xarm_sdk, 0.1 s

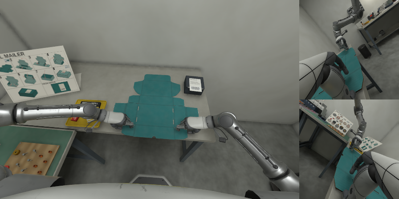R 424 -167 17, 3 33 -95, 8 94 33, 29, tips 14 18 124, 17 80 124, 7 47 80, -11 43 71. L 428 155 17, 2 -32 -95, -5 94 -32, 29, tips 14 -18 123, 17 -80 124, 7 -47 80, -11 -44 71. Base. Head 3 53. Camera 129 4 708, 59 3 -80, 6 -100 0
right.set_servo_cartesian([424.4, -166.5, 17.4, 160.9, 0.0, 175.4])
right.set_gripper_position(240)
right.move_thumb(14.2, 18.1, 123.5)
right.move_index(16.5, 80.1, 124.0)
right.move_middle(6.9, 46.9, 80.2)
right.move_ring(-10.7, 43.4, 71.4)
left.set_servo_cartesian([427.8, 154.9, 16.7, -161.0, 0.1, -177.0])
left.set_gripper_position(241)
left.move_thumb(14.3, -18.1, 123.2)
left.move_index(16.7, -80.2, 123.5)
left.move_middle(6.6, -47.2, 79.8)
left.move_ring(-10.8, -43.7, 71.3)
base.move(0.0, 0.0, 0.0)
head.move(3.3, 53.3)

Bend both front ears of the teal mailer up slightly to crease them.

right.set_servo_cartesian([423.4, -165.0, 26.5, 158.4, 0.0, 175.5])
right.set_gripper_position(117)
right.move_thumb(15.2, 23.6, 122.5)
right.move_index(15.9, 80.3, 124.8)
right.move_middle(6.7, 46.2, 80.4)
right.move_ring(-10.7, 43.4, 70.9)
left.set_servo_cartesian([427.2, 153.3, 27.0, -158.3, 0.1, -177.1])
left.set_gripper_position(120)
left.move_thumb(15.2, -23.3, 122.5)
left.move_index(16.8, -80.4, 123.5)
left.move_middle(7.3, -47.2, 80.0)
left.move_ring(-10.8, -43.1, 70.7)
base.move(0.1, 0.0, 0.0)
head.move(3.4, 53.3)
